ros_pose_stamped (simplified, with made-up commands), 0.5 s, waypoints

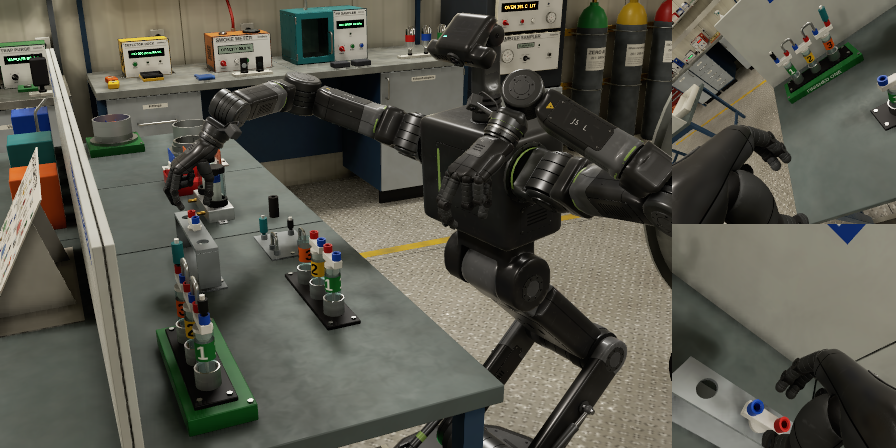R 569 -341 163, 0 0 -100, 98 -18 0, 43, tips 15 18 124, 23 75 125, 6 76 125, -10 40 66, -21 39 60. L 308 273 257, 0 0 -100, -100 0 0, 56, tips 15 -11 125, 24 -82 125, 7 -82 125, -10 -40 66, -21 -39 60. Base. Camera 1111 1178 706, -48 -80 -36, -85 52 -3
right_pose: {position: {x: 0.5693, y: -0.3407, z: 0.1626}, orientation: {x: -0.768, y: -0.641, z: 0.001, w: 0.002}}
right_gripper: {position: 0.0425}
right_thumb: {thumb_x: 0.0153, thumb_y: 0.0181, thumb_z: 0.1243}
right_index: {index_x: 0.0233, index_y: 0.0754, index_z: 0.1255}
right_middle: {middle_x: 0.0062, middle_y: 0.0758, middle_z: 0.1250}
right_ring: {ring_x: -0.0098, ring_y: 0.0399, ring_z: 0.0661}
right_little: {little_x: -0.0214, little_y: 0.0387, little_z: 0.0596}
left_pose: {position: {x: 0.3084, y: 0.2733, z: 0.2568}, orientation: {x: -0.707, y: 0.707, z: 0.002, w: 0.001}}
left_gripper: {position: 0.0561}
left_thumb: {thumb_x: 0.0152, thumb_y: -0.0109, thumb_z: 0.1246}
left_index: {index_x: 0.0242, index_y: -0.0824, index_z: 0.1254}
left_middle: {middle_x: 0.0067, middle_y: -0.0817, middle_z: 0.1248}
left_ring: {ring_x: -0.0102, ring_y: -0.0402, ring_z: 0.0658}
left_little: {little_x: -0.0213, little_y: -0.0389, little_z: 0.0596}
base: {forward: 0.0000, left: 0.0000, turn_left: 0.000}

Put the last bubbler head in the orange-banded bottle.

right_pose: {position: {x: 0.5714, y: -0.3448, z: 0.1515}, orientation: {x: -0.768, y: -0.640, z: 0.001, w: 0.000}}
right_gripper: {position: 0.0366}
right_thumb: {thumb_x: 0.0153, thumb_y: 0.0231, thumb_z: 0.1243}
right_index: {index_x: 0.0233, index_y: 0.0704, index_z: 0.1255}
right_middle: {middle_x: 0.0062, middle_y: 0.0708, middle_z: 0.1250}
right_ring: {ring_x: -0.0099, ring_y: 0.0401, ring_z: 0.0652}
right_little: {little_x: -0.0208, little_y: 0.0388, little_z: 0.0596}
left_pose: {position: {x: 0.3083, y: 0.2737, z: 0.2565}, orientation: {x: -0.707, y: 0.707, z: 0.001, w: 0.000}}
left_gripper: {position: 0.0565}
left_thumb: {thumb_x: 0.0152, thumb_y: -0.0110, thumb_z: 0.1246}
left_index: {index_x: 0.0242, index_y: -0.0831, index_z: 0.1253}
left_middle: {middle_x: 0.0067, middle_y: -0.0818, middle_z: 0.1249}
left_ring: {ring_x: -0.0103, ring_y: -0.0402, ring_z: 0.0650}
left_little: {little_x: -0.0210, little_y: -0.0388, little_z: 0.0597}
